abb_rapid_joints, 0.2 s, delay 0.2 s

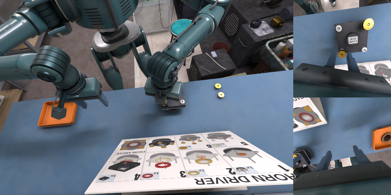R joints 103 47 -92 110 -80 94 -97, 426 -189 164, 0 -1 -100, -36 -93 1, 68. L joints 86 17 -84 82 86 -94 -156, 498 39 92, 0 1 -100, 66 76 0, 31. Torso joints 384. Base. Camera 705 -56 587, -45 8 -89, 41 90 -13
T_ROB_R: MoveAbsJ [102.9,47.3,-92.5,109.6,-79.8,94.0,-96.7], vmax, fine, tool0;
T_ROB_R: g_MoveTo 67.7;
T_ROB_L: MoveAbsJ [86.0,16.9,-84.1,81.8,85.6,-94.4,-156.4], vmax, fine, tool0;
T_ROB_L: g_MoveTo 30.7;
Set_torso [384.1];
Set_base [0.0,0.0,0.0];

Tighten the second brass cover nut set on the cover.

T_ROB_L: MoveAbsJ [84.6,16.8,-82.5,81.7,84.2,-95.4,-122.0], vmax, fine, tool0;
Set_base [-0.1,0.0,0.0];
